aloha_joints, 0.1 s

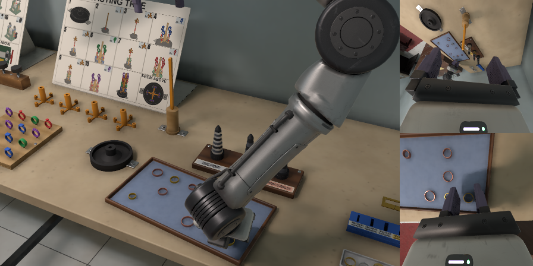R joints -24 38 -89 71 -72 -65 -36, -97 -291 41, 59 -1 -81, -2 -100 0, 31. L joints 23 20 -62 118 46 -102 117, 279 13 319, -20 -18 -96, 67 -74 0, 94. Torso joints 728. Base. Camera -669 -430 670, 77 27 -57, 34 -94 0
[0.401, 0.357, -1.089, 2.060, 0.804, -1.774, 2.041, 1.00, -0.412, 0.663, -1.561, 1.241, -1.253, -1.134, -0.634, 0.33, 0.728, 0.000, 0.000, 0.000]

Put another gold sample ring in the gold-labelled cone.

[0.401, 0.357, -1.089, 2.060, 0.803, -1.774, 2.041, 1.00, -0.403, 0.632, -1.561, 1.174, -1.262, -1.115, -0.599, 0.33, 0.728, 0.000, 0.000, 0.000]
